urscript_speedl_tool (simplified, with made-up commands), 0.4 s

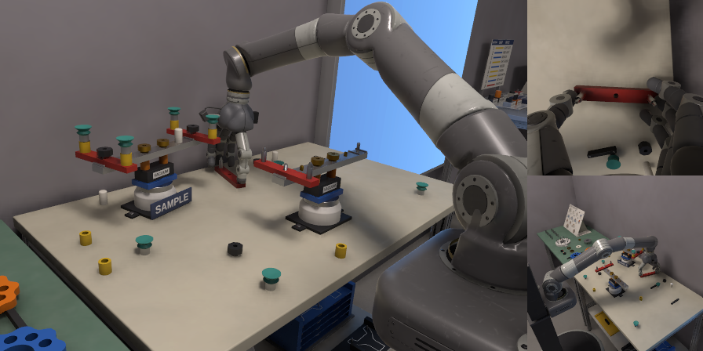R -69 390 1128, -7 100 -4, -48 0 88, 126, tips 0 -74 177, 30 58 179, 0 76 178, -30 56 178. Base. Camera 428, 2 34 94, 100 -6 0

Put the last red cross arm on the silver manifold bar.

speedl(in_tool([-0.024, -0.031, -0.109, 0.00, 0.00, -0.08]), a=5)
rq_move(69)
set_thumb([0.000, 0.006, 0.000])
set_index([0.000, -0.007, 0.000])
set_middle([0.000, -0.012, 0.001])
set_ring([0.000, -0.008, 0.000])
set_base([0.000, 0.000, 0.000])
